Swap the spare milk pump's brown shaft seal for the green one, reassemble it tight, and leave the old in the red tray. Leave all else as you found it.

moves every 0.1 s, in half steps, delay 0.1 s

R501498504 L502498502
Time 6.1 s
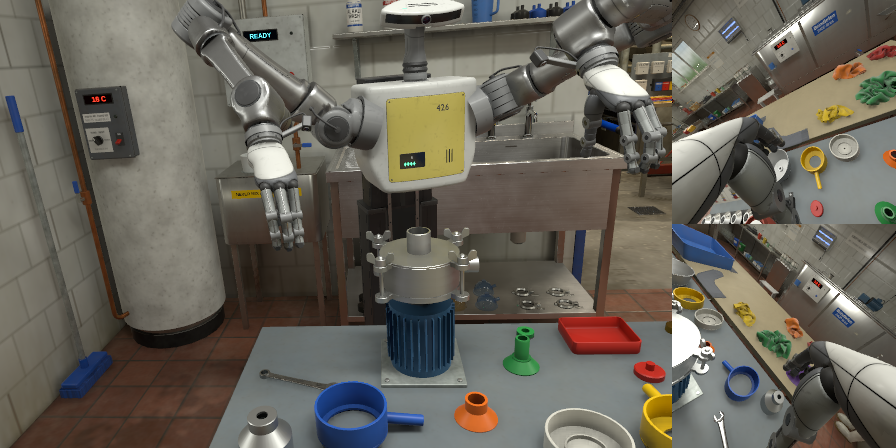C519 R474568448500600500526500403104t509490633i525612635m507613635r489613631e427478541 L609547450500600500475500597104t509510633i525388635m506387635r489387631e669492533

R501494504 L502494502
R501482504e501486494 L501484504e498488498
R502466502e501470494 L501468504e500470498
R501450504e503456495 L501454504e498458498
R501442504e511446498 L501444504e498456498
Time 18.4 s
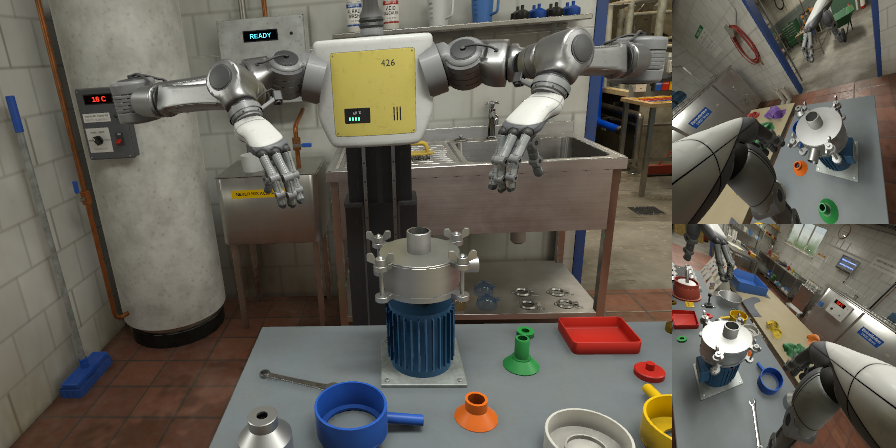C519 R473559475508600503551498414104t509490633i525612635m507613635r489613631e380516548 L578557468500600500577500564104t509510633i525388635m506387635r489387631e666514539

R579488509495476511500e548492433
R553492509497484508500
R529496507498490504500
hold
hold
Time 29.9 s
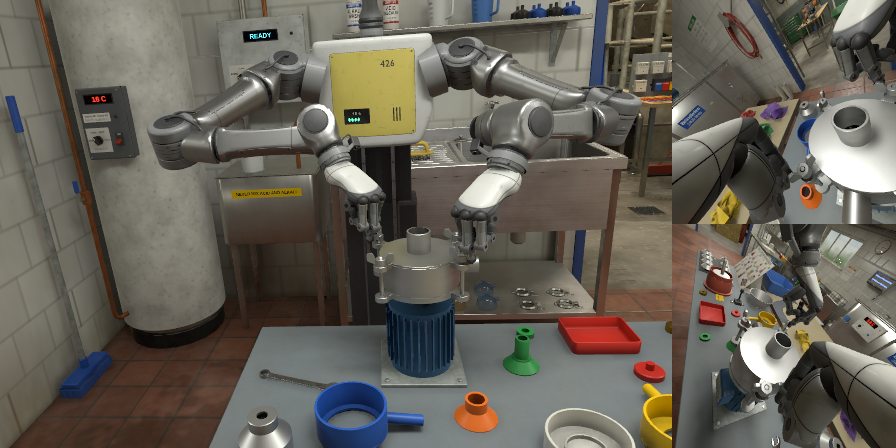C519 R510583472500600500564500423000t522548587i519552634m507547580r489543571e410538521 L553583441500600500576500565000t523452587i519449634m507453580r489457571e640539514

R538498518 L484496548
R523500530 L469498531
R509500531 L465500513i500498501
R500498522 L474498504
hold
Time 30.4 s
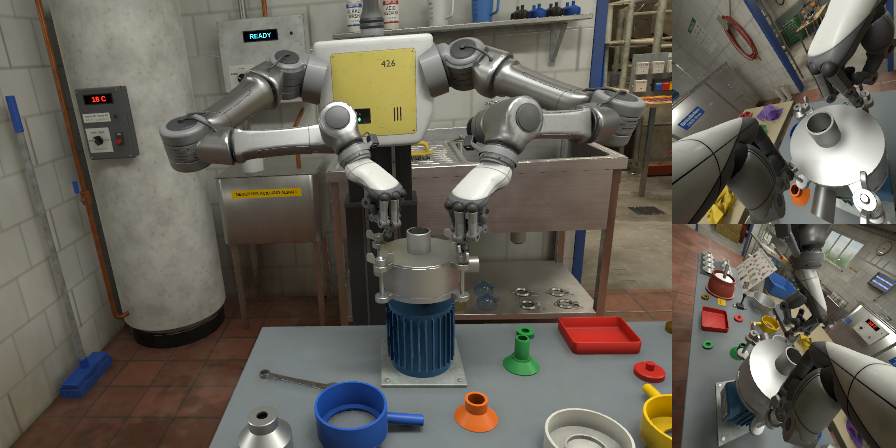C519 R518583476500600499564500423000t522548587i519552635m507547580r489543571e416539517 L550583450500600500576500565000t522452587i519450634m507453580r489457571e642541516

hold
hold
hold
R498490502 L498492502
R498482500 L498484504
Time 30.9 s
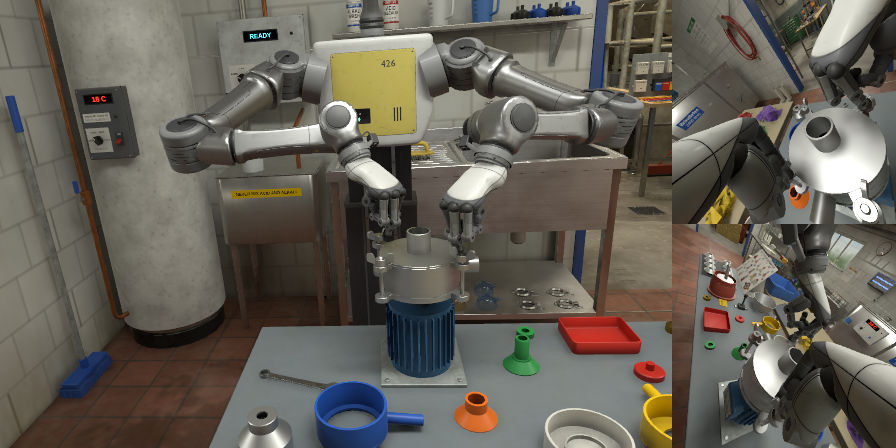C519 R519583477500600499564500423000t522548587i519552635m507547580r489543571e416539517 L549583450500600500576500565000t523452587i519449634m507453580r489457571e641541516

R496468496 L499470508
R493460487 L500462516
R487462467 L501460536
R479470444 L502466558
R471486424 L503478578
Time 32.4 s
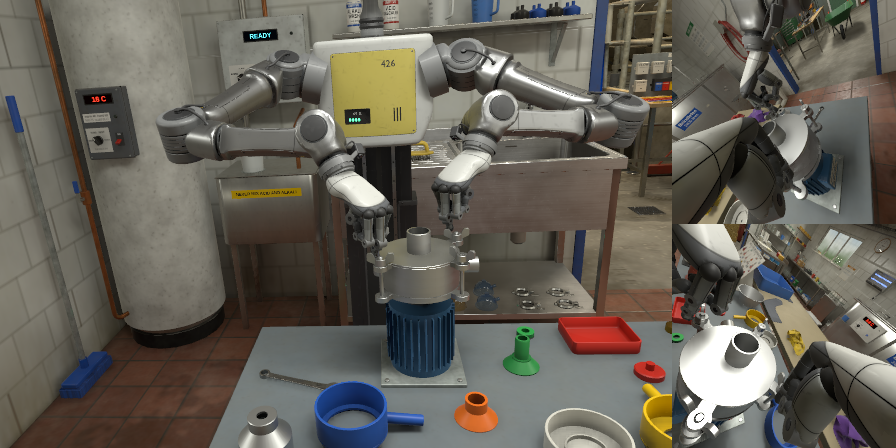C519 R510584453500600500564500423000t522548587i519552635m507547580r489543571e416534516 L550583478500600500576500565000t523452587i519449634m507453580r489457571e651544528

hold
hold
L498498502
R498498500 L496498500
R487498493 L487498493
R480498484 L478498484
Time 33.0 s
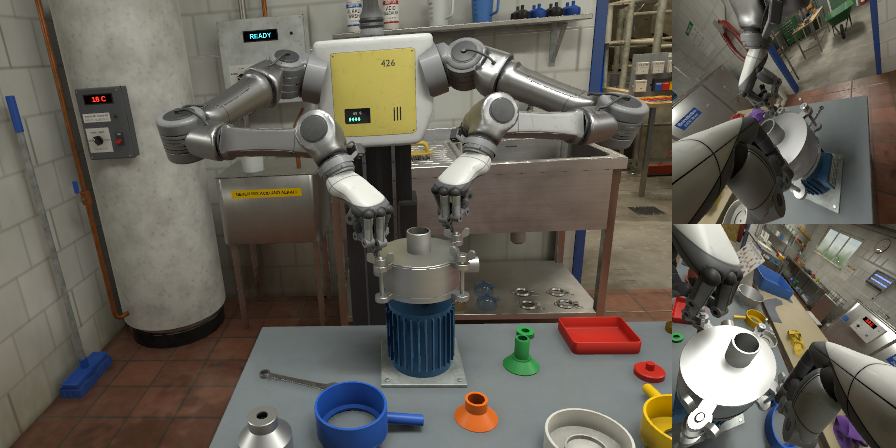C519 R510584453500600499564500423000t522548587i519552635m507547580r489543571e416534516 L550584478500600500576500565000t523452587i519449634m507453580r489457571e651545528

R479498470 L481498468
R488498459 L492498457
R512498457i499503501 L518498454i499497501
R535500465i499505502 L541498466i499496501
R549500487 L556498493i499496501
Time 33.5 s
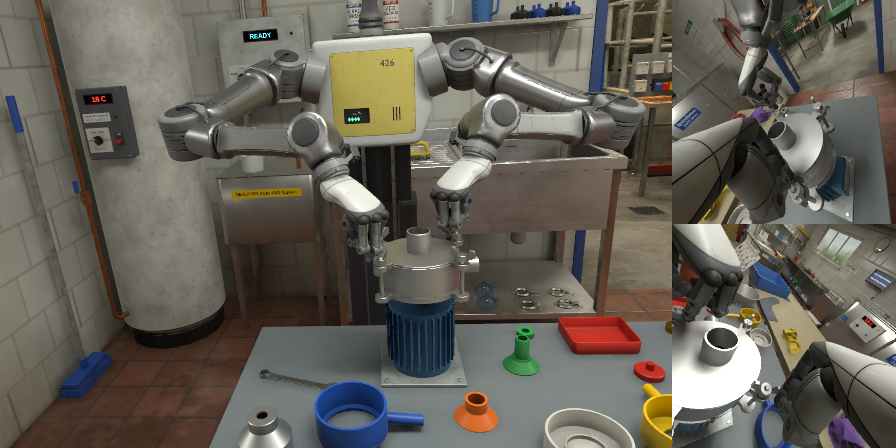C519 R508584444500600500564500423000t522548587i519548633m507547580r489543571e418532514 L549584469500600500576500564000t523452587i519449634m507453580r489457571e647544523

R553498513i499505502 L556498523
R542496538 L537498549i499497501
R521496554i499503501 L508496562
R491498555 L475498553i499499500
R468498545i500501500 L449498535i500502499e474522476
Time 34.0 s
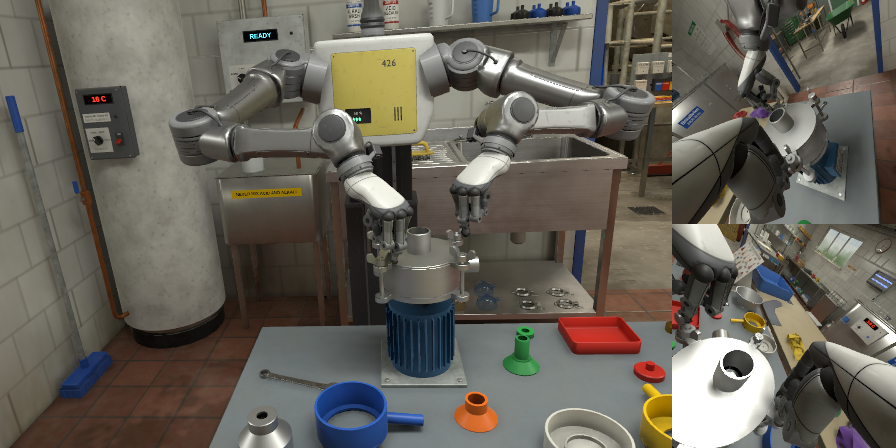C519 R518584450499600499564500423000t522548587i518557636m507547580r489543571e423535512 L558583476500600499576501565000t523452587i518443636m507453580r489457571e656541532

R450500523i500498500 L438500508i500502499e458520458
R444500499i501497499 L442500481i500501500e453516452
R451500472i501496499 L466500457i499496502e462508461
R461500449i500495499 L493500444i499497501
R493500446 L526498451i499498501
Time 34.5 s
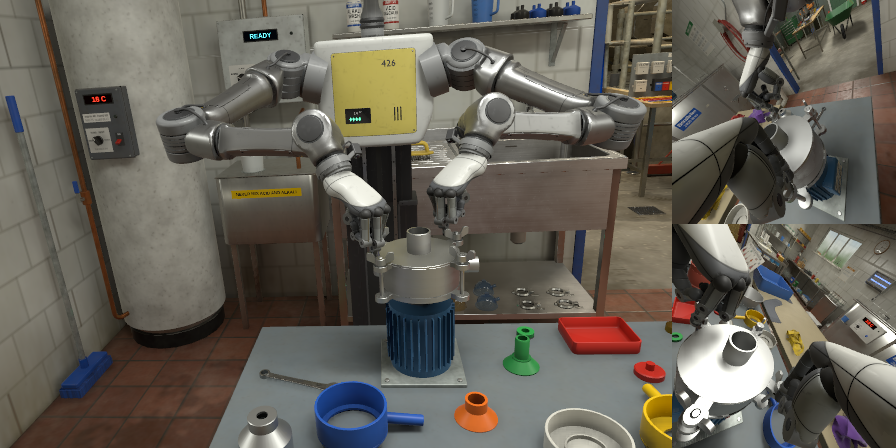C519 R508583451500600499564499423000t522548587i519552635m507547580r489543571e415534516 L547583473500600500576500565000t523452587i519449634m507453580r489457571e648545524

R524498454i500499500e540488474 L548498471i499498501
R546498476i499501500 L558498502
R556498499i499503501 L553498531
R549496525 L527498552
R532496545i499506502 L500498560
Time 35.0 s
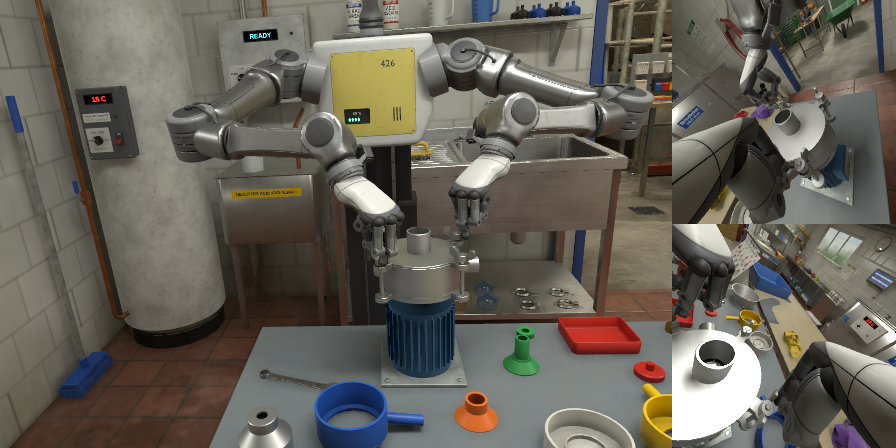C519 R515584443500600500564500423000t522547587i519548633m507547581r489543571e423533511 L558583471500600500576500565000t523452587i518446635m507453580r489457571e654540529

R505498556i499503501 L469498549
R479498554i499504501 L447498529i500502499
R457498536 L440498500
R445500513 L447498473i499499500
R448500485 L473498452i499498501
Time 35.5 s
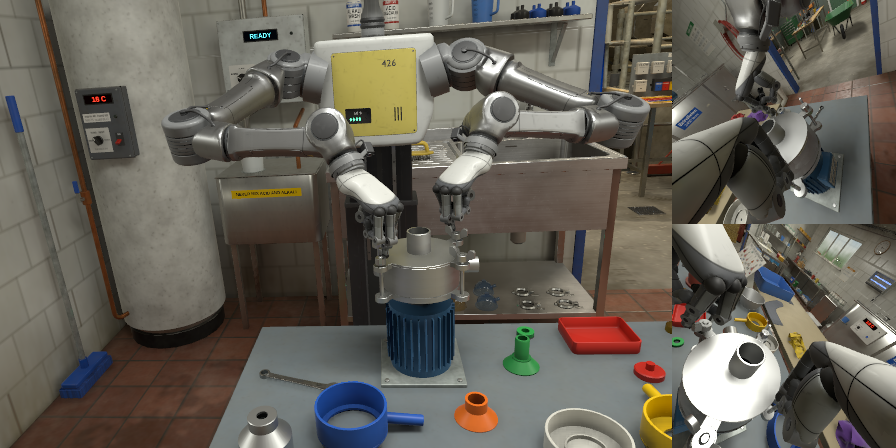C519 R513583454500600499564499423000t522548587i518555635m507547580r489543571e418535514 L550583477500600500576500565000t522453587i519452633m507453580r489457571e651544528

R460500464 L501498446i499494502
R485498449i499502501 L532498457i499494502
R511496449i499503501 L552498477
R537498464e546490472 L557500511i499499500
R549500485i499505502 L548500538i499500500
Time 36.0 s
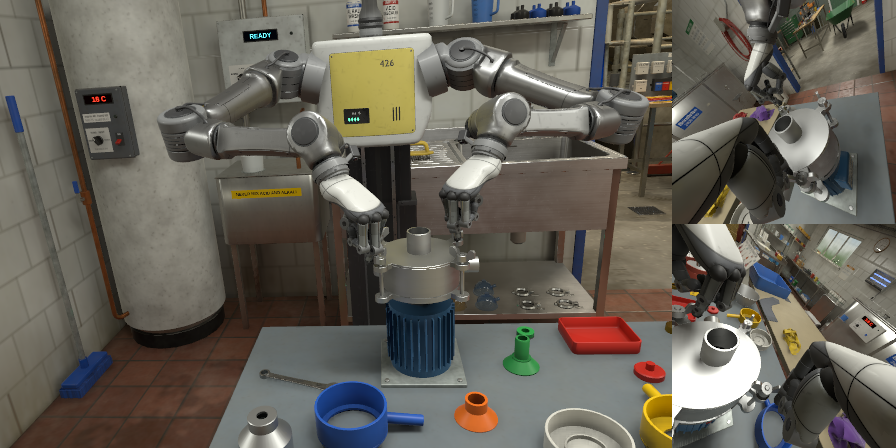C519 R508583444500600500564500423000t522547587i519549633m507547580r489543571e418533514 L554583468500600500576500565000t523452587i518445635m507453580r489457571e650542525

R551498513i499505502 L519498556i500502499
R542496536i499504501 L490498559i500504499
R517496553 L460498544i501506498
R491498555 L442498522i501508498
R466498543i499501500 L441498492i500503499
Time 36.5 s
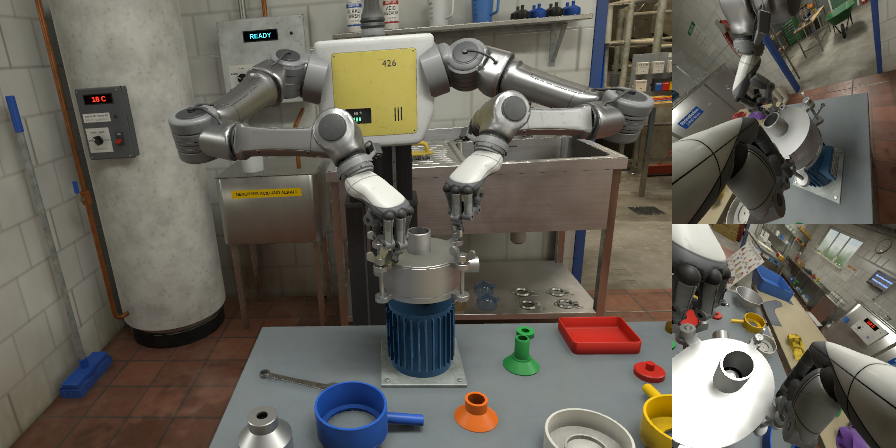C519 R518583450499600499564500423000t522548587i518557636m507547581r489543571e423534511 L554583478500600499576501565000t523452587i519448634m507453580r489457571e655542531

R450500525i500498500 L453500466i500502500
R445500497i500496499 L481500450i499498501
R451500470i500495499 L511500447i499496501
R465498449i500495498 L539498464
R495498448i500497499 L551496489
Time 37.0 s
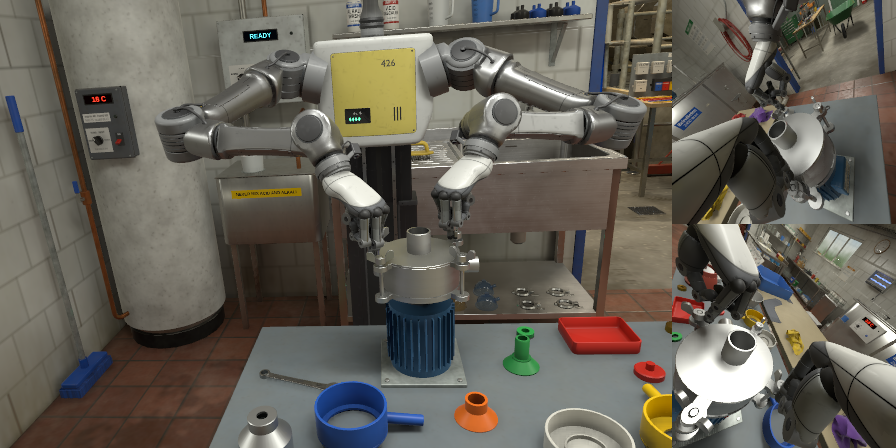C519 R507583451500600499564500423000t522548587i518554635m507547581r489543571e415534516 L550583469500600500576500565000t523452587i519451634m507453580r489457571e647544523

R524496462i500498499 L550496521
R542496478 L536498545
R546496502 L509498553
R538496518i500499500e525500488 L484498548
R521498528i500498500 L467498531
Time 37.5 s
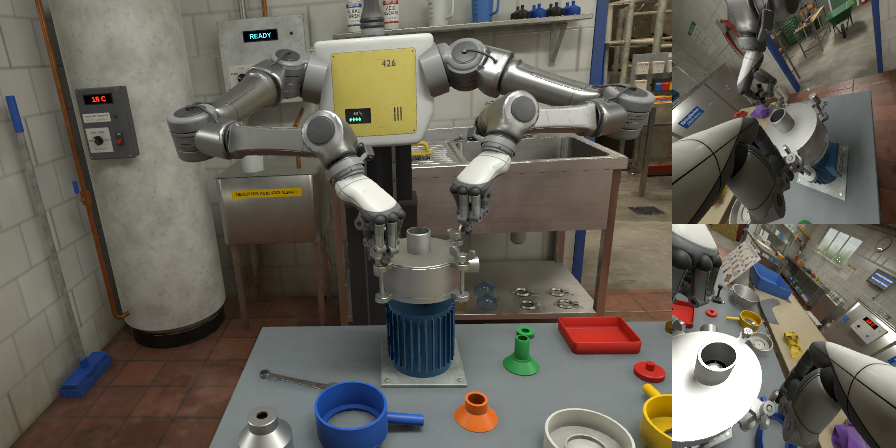C519 R515583444500600500564500423000t522548587i519551634m507547581r489543571e423533512 L558583475500600499576501565000t522453587i519451634m507453580r489457571e656540531

R507500529i500499500 L463500516
R502500522i500501500 L476498504
L490498503
hold
hold
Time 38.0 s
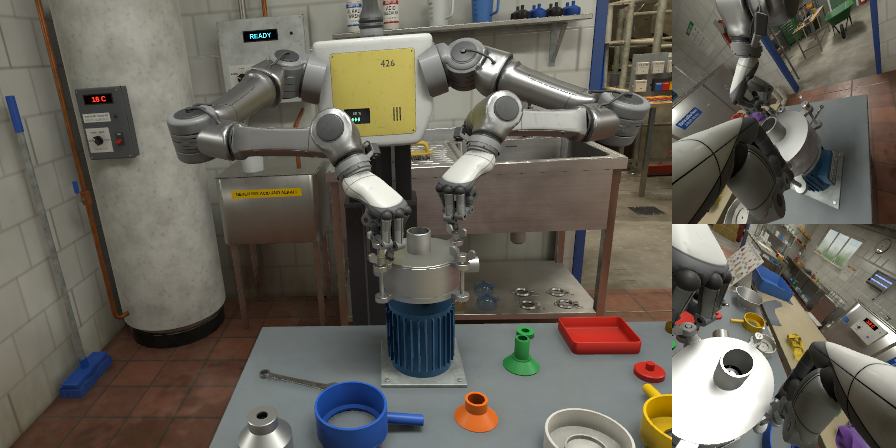C519 R517583449500600499564500423000t522547587i519549634m507547581r489543571e423533512 L552583478500600500576500565000t522453587i519451633m507453580r489457571e653543529

R498490502i500502501 L498490502
R496482502 L498480500
R493468507 L504464498
R487456513 L513452493
R472448525 L534444479
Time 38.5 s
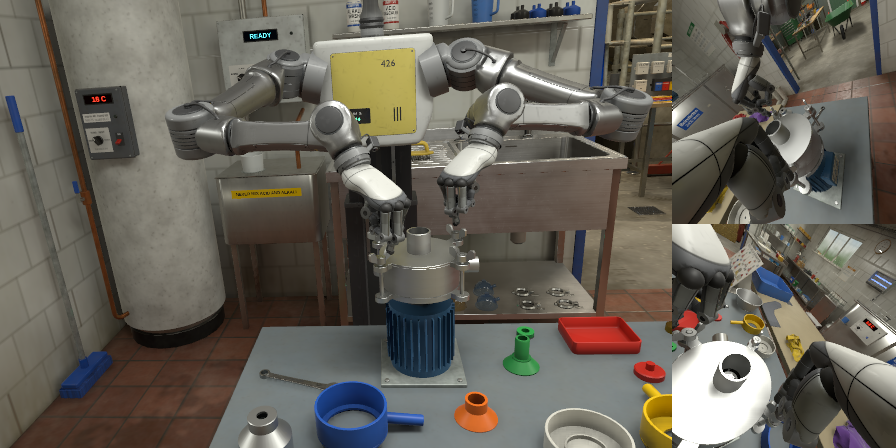C519 R517579449500600499564500423000t522548587i519551634m507547581r489543571e422532511 L553578477500600500576500565000t522453587i519451633m507453580r489457571e653541528

R456450540 L555444465
R437456554 L572448451
R424462566 L577456446
R416470570 L564470456
R420476568e423470558 L544482472
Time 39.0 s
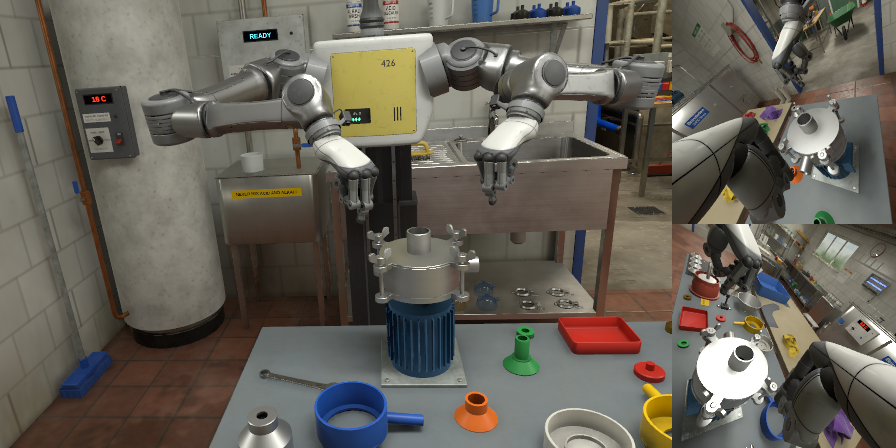C519 R503568461500600498564499423000t522548587i519551634m507547581r489543571e408525518 L569566466500600500576500565000t522453587i519451633m507453580r489457571e660526532

R437484554 L521492486
R457492536
R478498518
R493498507
L500498502
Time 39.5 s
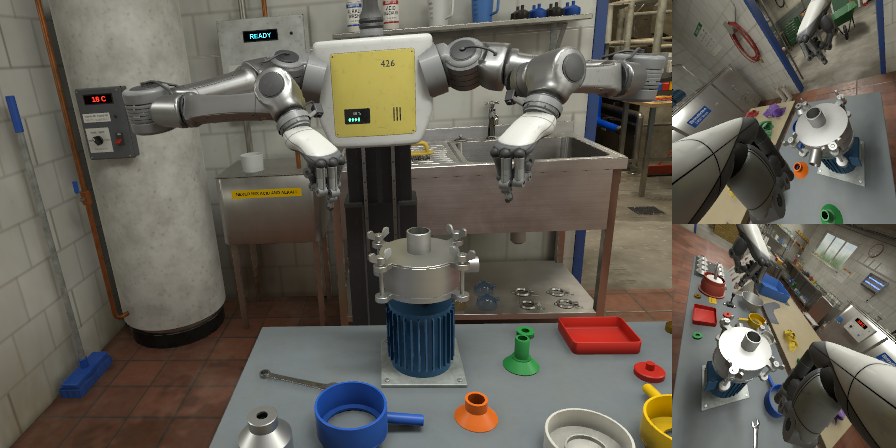C519 R491565471500600499564499423000t522548587i519551634m507547581r489543571e395520529 L573565463500600500576500565000t522453587i519451633m507453580r489457571e662523534

hold
hold
Lt500498506i499489503m500500504
Lt496508531i498472505m499498521
Lt490533546i503451504m498477544
Lt488553538i505448500m500443548
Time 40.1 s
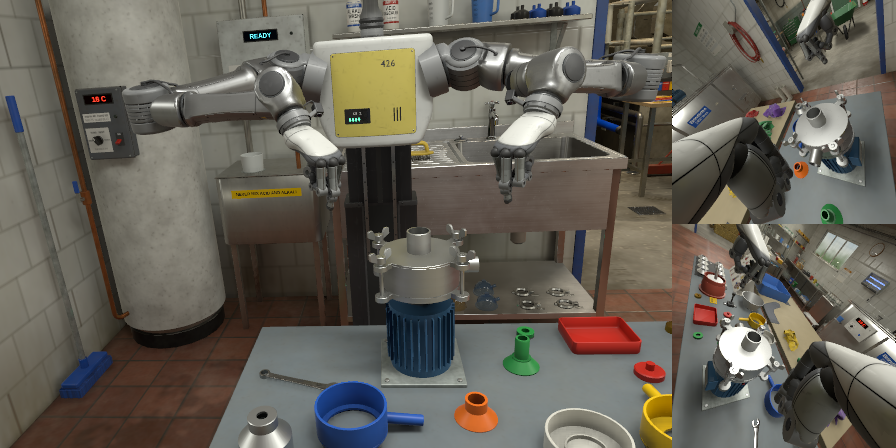C519 R491565471500600499564500423000t522548587i519551634m507547581r489543571e395520529 L574565463500600500576500565000t522452597i518442636m506454588r489457571e662523534

Lt491546517i505466498m501440531
Lt496527500i505480496m502459509
Lt498511498m501483500
hold
Ri499501500
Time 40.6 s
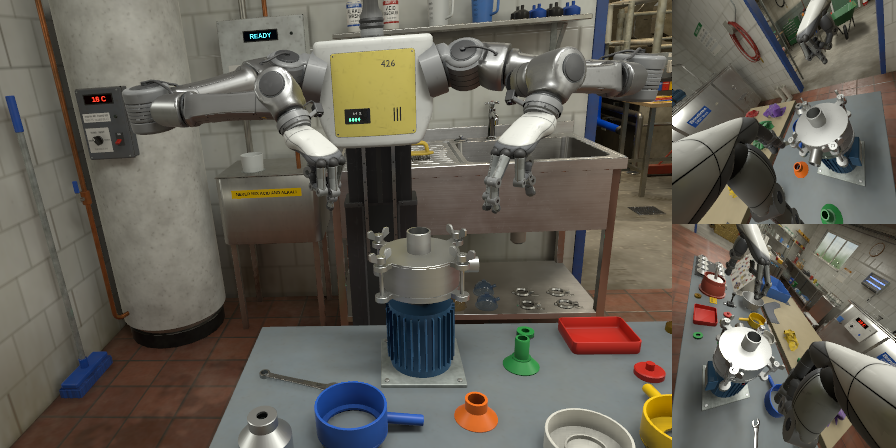C519 R491565471500600499564500423000t522548587i519551634m507547581r489543571e395520529 L574565463500600500576500565102t509508634i525389635m507390635r489457571e662523534

Rt499501509i499510503m500500504
Rt496492531i498526505m499505523
Rt490467546i501545504m498524544
Rt488448536i505545500m498557547
Rt491453515i506534496m501558529
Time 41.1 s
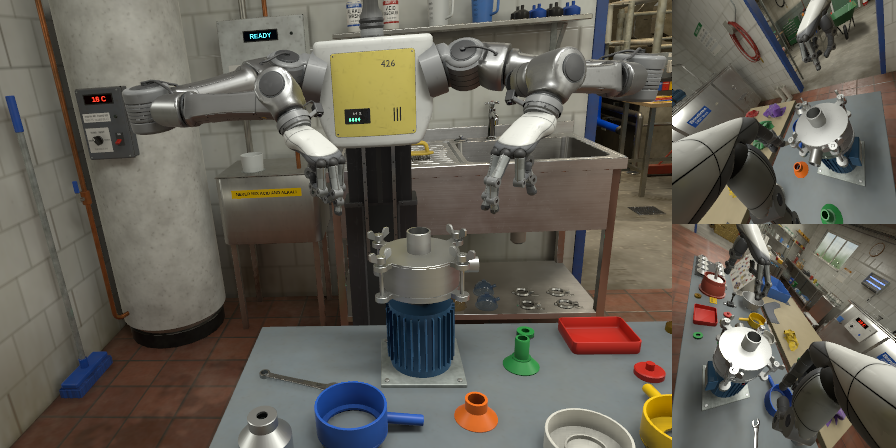C519 R491565471500600499564500423027t516530628i518585639m505560617r489543571e395520529 L574565463500600500576500565104t509510633i525388635m507387635r489457571e662523534

Rt495472500i506520496m502537508
Rt498489498m502516500
hold
Rt500503500i501500500m501496500 Lt501495501i500501500m500502500
R502500504t501507500i500495500m500490500 L494498501t501492501i500504500m500505500
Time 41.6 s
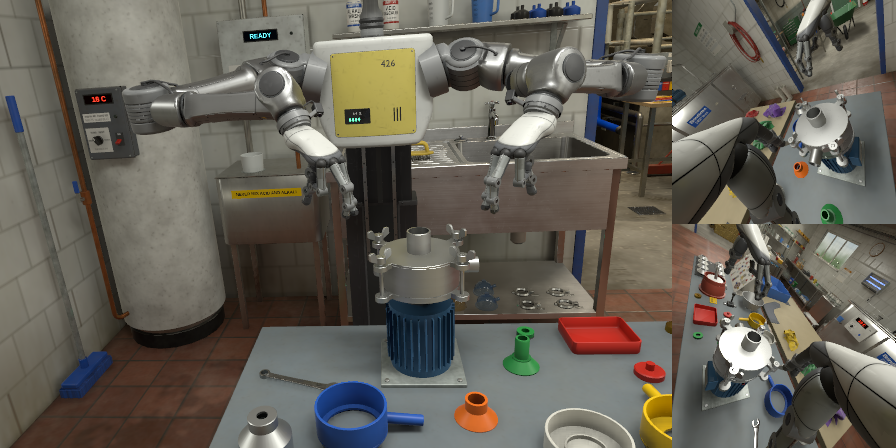C519 R491565471500600499564500423104t509490633i525612635m507612635r489543571e395520529 L574565463500600500576500565104t509510633i525388635m507387635r489457571e662523534

R509500505t501509500i500492500m500488500 L490498497t502490501i500508500m500508500
R517502508500502500500t502510500i500491500m500489500 L483500492500498500500t502490500i500509500m500510500
R523504510500504500500t502510500i500491500m500489500 L477502488t502490500i500510500m500511500
R531508511500508500500t502511500i500490500m500489500 L470504483500496500500t502490500i500510500m500511500
R539510512500510500500t502511500i500489500m500489500 L464506477500494500500t502489500i500510500m500511500
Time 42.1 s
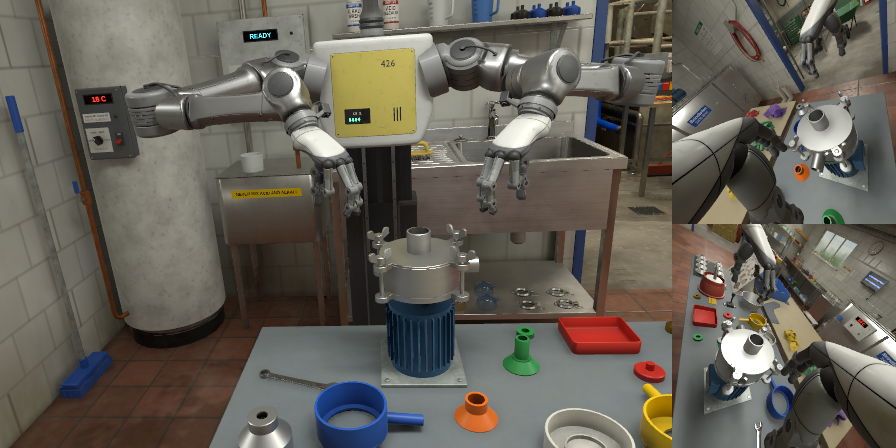C519 R495566472500600500562500422074t511505634i525599636m507594635r489543571e397522527 L570565461500600500576500565077t511494634i525401635m507401635r489457571e660525531

R546514516500512500500t502511500i500489500m500489500 L457508474500494500500t502489500i500510500m500511500
R550518517500512500500t502511500i500489500m500489500 L453510472500494500500t502490500i500511500m500511500
R548522518500512500500t502510500i500490500m500494500 L453512470498492500500t501491500i500511500m500511500
R544524516500512500500t501509501i500490500m500495500 L453516472498490500500t501491500i500511500m500511500
R535526513500510500500t500501500i500495500m500497500 L455518474498492500500t500496499i500503499m500503499
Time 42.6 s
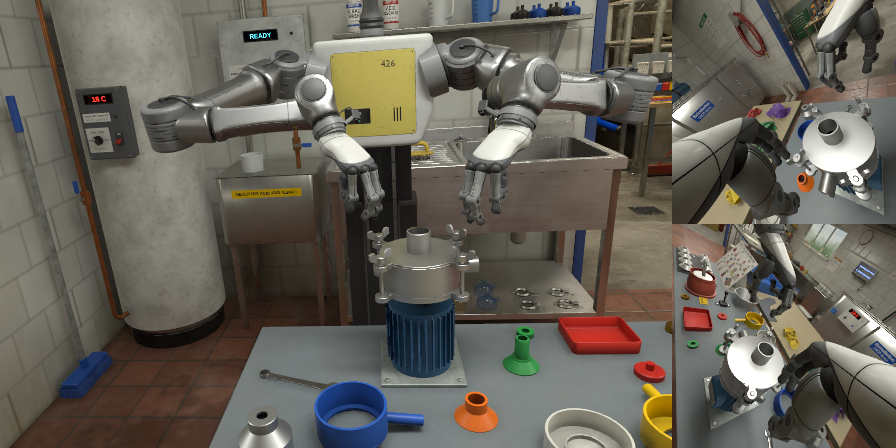C519 R507571475499600500553500415042t514522634i525582636m507579635r489543571e407529520 L559569453500600500571500570044t514479634i525419635m507419636r489457571e650531521

R531526511500510498500t500502500i500495500m500497500 L460520476498492500500t502479495i499511498m500511497r500499498
R523526510500508498500t500504499 L466524479498494498500t500501500i500502500m500502500r500499500
R517526508t502521495i499490498m500491497r500500498 L470526485500494498500t499504501i500499501m500499501r500500501e468518479
R509524505498502500500t500500501i500499500m500500501r499500500 L477526488500496500500t500488497i500507499m500507498r500500499
R504520504498502500500t499496501m500502501r500500501 L481524492498496502500t500502501i501500500m500500501r500501500
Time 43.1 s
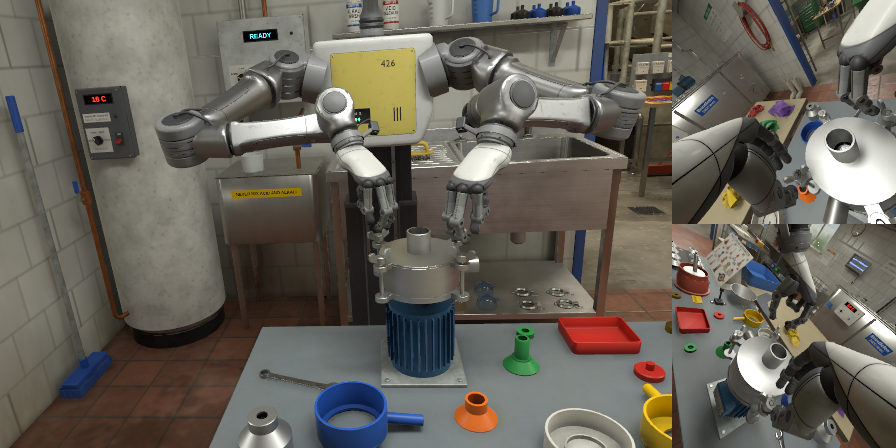C519 R514578477500600500548500412020t516535632i525571635m507571634r489543570e414536517 L550575447501600501567499574032t515473633i525424635m507424635r489456571e641537514

R502520504r500500501 L490524497m500499501
R500516504 L494520501
R498514504 L498518500
R498512502500500500500 L498516502
R498510502 L498514502
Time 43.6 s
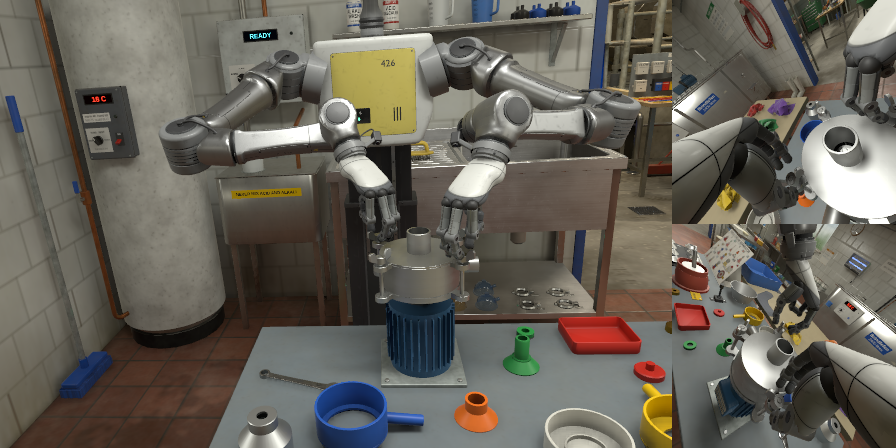C519 R514583477500600500547500412032t515527634i525575635m507575635r489543572e415540518 L548581446500600500566500575032t515473634i526425635m507425636r489457571e638541514

R500508502 L500512502
R500504502 L500510502
R498502502 L500508502
L498504502
L498502504
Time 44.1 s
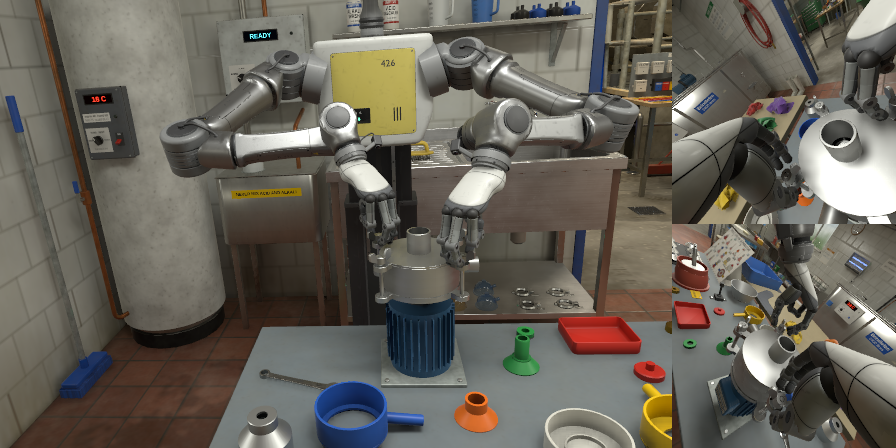C519 R514584477500600500547500412032t515527634i525575635m507575635r489543571e415542519 L548584446500600500566500575032t515473634i526425635m507425636r489457571e638543514

hold
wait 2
Rt500503500i500496500m500496500 Lt501496500i500502500m500504500
Rt501504500i500495500m500495500 Lt501495500i500504500m500505500
Rt501504500i500495500m500495500 Lt501495500m500506500
Rt501504501i500495500m500495500 Lt501496500i500504500m500506499
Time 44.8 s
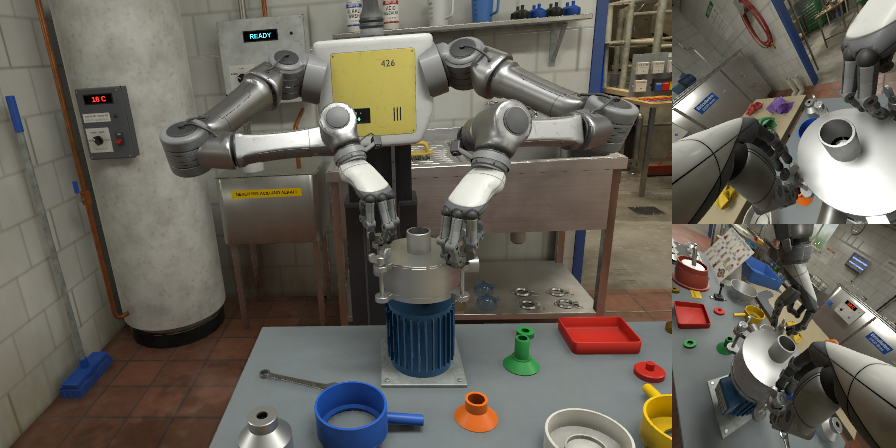C519 R514584477500600500547500412027t515529634i525571636m507572636r489543571e415542519 L548584446500600500566500575027t515470634i526427635m507428636r489457571e638544515

Ri500495500m500495500 Lt501497500i500504500m500506499
Rt501504500i500494500m500494500 Lt501497500i500504500m500505500
Rt501506500i500494500m500494500 Lt501497500i500504500m500504500
Rt501506500i500494500m500494500 Lt501496500i500504500m500504500
Rt500500499i500499500m500494500 Lt500501500i500504500m500499500
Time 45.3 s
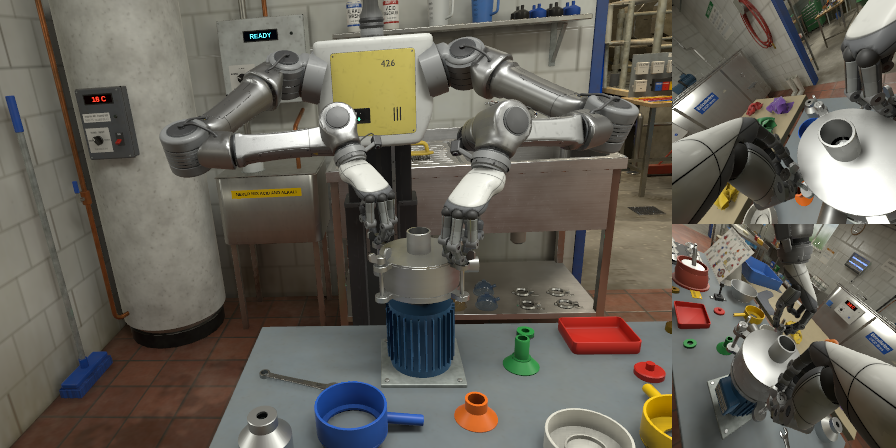C519 R514584477500600500547500412014t516534635i525564636m507564636r489543571e415542519 L548584446500600500566500575015t516466634i526433635m507436635r489457571e638544515

Rt501506498i500496498m500498498 Li500504500
Rt501513496i499494497m500496497r500500497 Li500504501
Rt502515496i499493498m499495497 Li500505500
R500498504t501514496r500500497 Lt500498500i499501500m500501500
Rt501513497i498493498r500500497 Lt501493498i499502498m500503498r500499499
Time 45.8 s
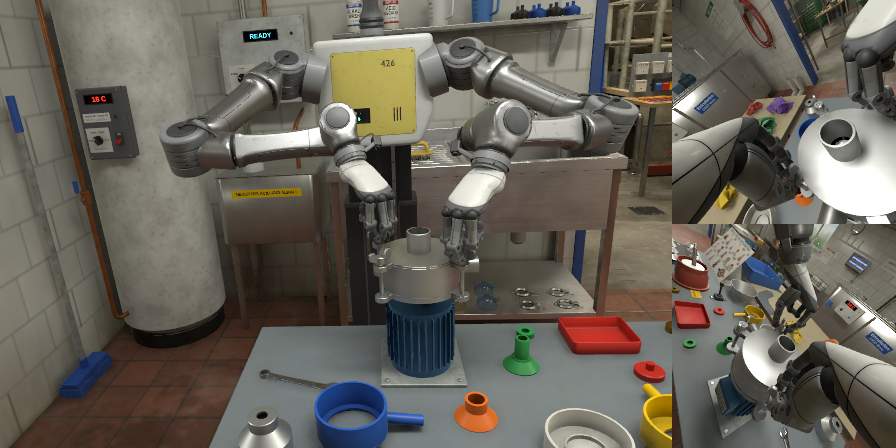C519 R514584477500600500547500412011t516535634i526563636m507562635r489543569e415542519 L548584446500600500566500575014t516467634i526438636m507435635r489457571e638543515

Rt501512496r500500497 Lt501491498i499502498m500504498r500500497
Rt501512496i498492497r500500497 Lt501492498r500500497
R500496502t501512496r500501497 L500494502t500492498i499504499m500504499r500500497
R500488502t501513496r500501497 L500486502t500491497i499505498m500505498r500500497
R498474502t501514496r500501497 L502474500500502498500t500490497r500500497
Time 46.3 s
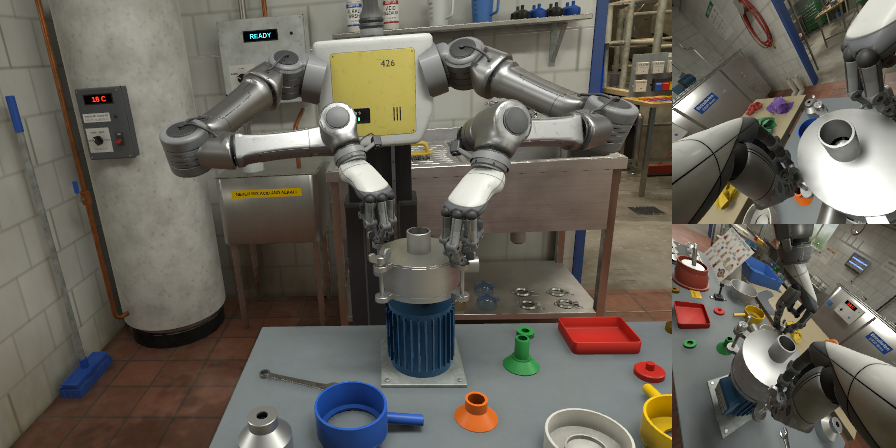C519 R514584477500600500547500412010t516535634i526563636m506561635r489544565e415542519 L548584446500600500566500575011t516464634i526438635m507436635r489457568e638543514

R496460502t501513496r500501497e495466490 L508462499500508498500t500489497i499505498m500506498r500499497
R484458502500498500500t501513496e482464498 L522464494500522500500t500488497r500499497
R466468499500494500500t501512496m500496498r500501499e467468511 L539478488500540500500t501487496i499506498m499507497r500499497
R449498497500490500500t501512496r500501499 L552500481500554500500t501487496r500499497
R437532496500486500500t500512496 L560526476500562500500t501485495i498507498m499508496
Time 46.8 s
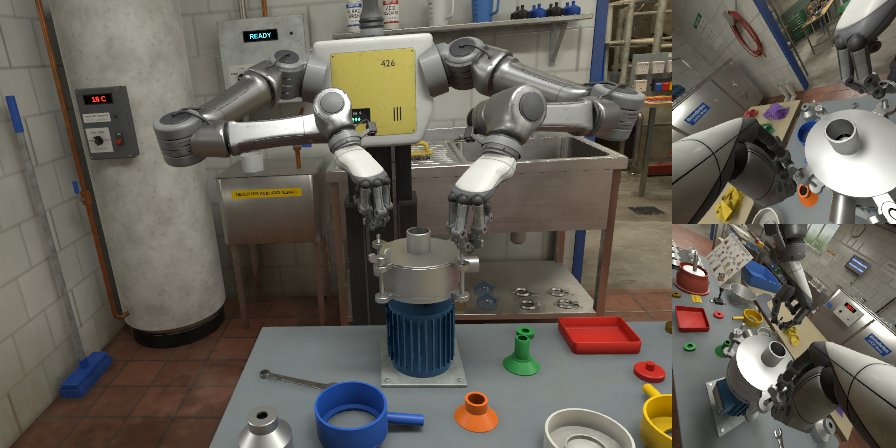C519 R511577477500600500548500413010t516536634i526563636m506561635r489545561e412535519 L553578445501600500577500564010t516464634i526439635m507436635r489456563e641536514

R433564496500486500500t501513496 L560554478502564502500t501485495r500499499
R437582494500488500500t501515496i498490497 L558574478500560502500t501485495m500509496r500498499
R443592495500488500500t501516495i498490496m500495497 L549590483500552500500t500485496
R447598497500490500500t501517495i498489496 L541602488500544498500t500485496
R454600498500492500500t501516495e480534538 L531606491500534498500t500485495
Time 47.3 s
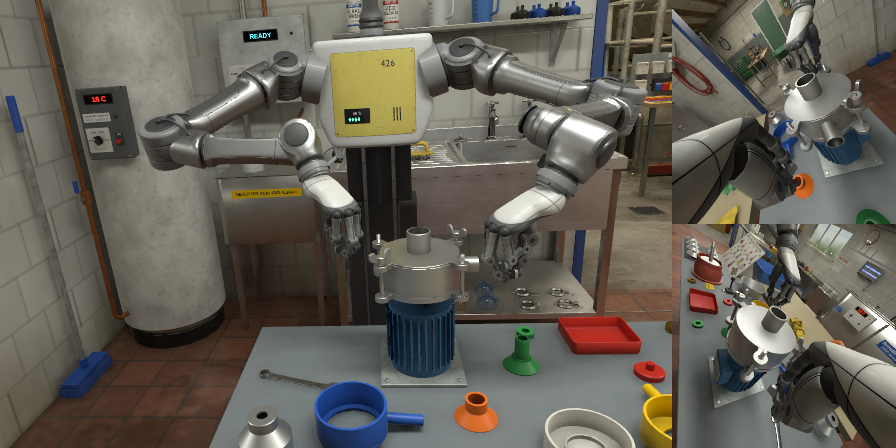C519 R496593475500600500558500419009t516536634i526563636m506561635r489546560e399540531 L567593438500600500598500518009t516463634i525440635m507436635r489453560e640536513

R458602498500492500500t501517495 L526608494498526500500t500485495
R466604499t500516495 L520606496498520500500t500485495
R476606500500496500500t500516495m500496499 L514604499500516498500t500485495
R484606502498496500500t500516495i497488496 L508600497500510498500t500485495
R490606501t500516495 L506596499498506498500t500485495
